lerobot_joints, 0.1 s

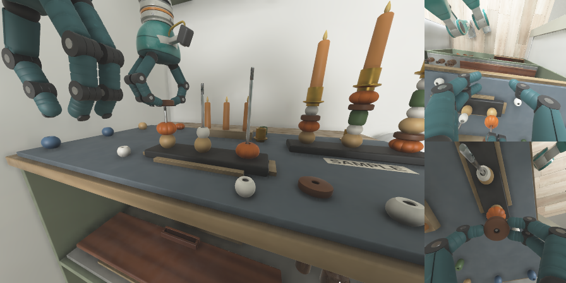R joints 150 27 -111 75 -49 72 102, 511 73 123, 0 0 -100, -80 60 0, 34, tips 0 -25 129, 12 26 130, -12 26 130. L joints 153 73 -105 134 -63 72 153, 352 135 131, -1 -1 -100, 34 94 -1, 47, tips 0 33 145, 12 -32 146, -12 -31 147. Torso joints 363. Base. Head -4 16. Camera 186 -7 132, 96 -7 -27, -7 -100 0
{"right_j1.pos": 149.9, "right_j2.pos": 27.1, "right_j3.pos": -111.0, "right_j4.pos": 75.2, "right_j5.pos": -48.9, "right_j6.pos": 72.2, "right_j7.pos": 101.8, "right_grip.pos": 27, "right_thumb_x.pos": 0.0, "right_thumb_y.pos": -25.0, "right_thumb_z.pos": 129.3, "right_index_x.pos": 11.5, "right_index_y.pos": 26.1, "right_index_z.pos": 130.2, "right_middle_x.pos": -11.5, "right_middle_y.pos": 25.9, "right_middle_z.pos": 130.2, "left_j1.pos": 152.8, "left_j2.pos": 73.2, "left_j3.pos": -104.7, "left_j4.pos": 134.4, "left_j5.pos": -63.4, "left_j6.pos": 72.2, "left_j7.pos": 153.2, "left_grip.pos": 37, "left_thumb_x.pos": 0.0, "left_thumb_y.pos": 32.7, "left_thumb_z.pos": 145.2, "left_index_x.pos": 11.5, "left_index_y.pos": -31.6, "left_index_z.pos": 146.4, "left_middle_x.pos": -11.5, "left_middle_y.pos": -31.5, "left_middle_z.pos": 146.6, "t1.pos": 362.7, "forward.pos": 0.0, "left.pos": 0.0, "turn_left.pos": 0.0, "pan.pos": -4.0, "tilt.pos": 15.6}

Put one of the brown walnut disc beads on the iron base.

{"right_j1.pos": 148.1, "right_j2.pos": 26.5, "right_j3.pos": -111.9, "right_j4.pos": 76.4, "right_j5.pos": -50.3, "right_j6.pos": 69.5, "right_j7.pos": 102.8, "right_grip.pos": 25, "right_thumb_x.pos": 0.0, "right_thumb_y.pos": -23.9, "right_thumb_z.pos": 128.7, "right_index_x.pos": 11.5, "right_index_y.pos": 24.5, "right_index_z.pos": 130.3, "right_middle_x.pos": -11.5, "right_middle_y.pos": 24.6, "right_middle_z.pos": 129.9, "left_j1.pos": 152.7, "left_j2.pos": 73.1, "left_j3.pos": -104.7, "left_j4.pos": 134.4, "left_j5.pos": -63.4, "left_j6.pos": 72.2, "left_j7.pos": 153.2, "left_grip.pos": 37, "left_thumb_x.pos": 0.0, "left_thumb_y.pos": 32.8, "left_thumb_z.pos": 145.2, "left_index_x.pos": 11.5, "left_index_y.pos": -31.9, "left_index_z.pos": 146.4, "left_middle_x.pos": -11.5, "left_middle_y.pos": -31.8, "left_middle_z.pos": 146.5, "t1.pos": 362.7, "forward.pos": 0.0, "left.pos": 0.3, "turn_left.pos": 0.0, "pan.pos": -4.0, "tilt.pos": 15.6}
